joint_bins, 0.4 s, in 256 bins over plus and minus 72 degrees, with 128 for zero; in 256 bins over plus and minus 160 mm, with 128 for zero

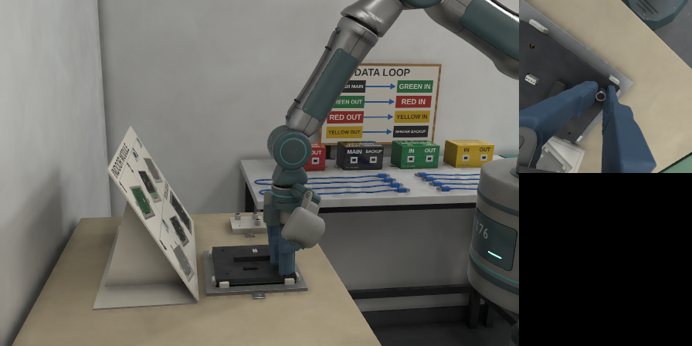R joints 1 54 96 0 30 -18, 607 -5 37, 0 0 -100, -30 95 0, 15. Torso joints 258. Base. Camera 822 932 498, -16 -95 -27, -99 16 2

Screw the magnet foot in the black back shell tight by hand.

128 129 125 128 131 218 31 128 128 128 128
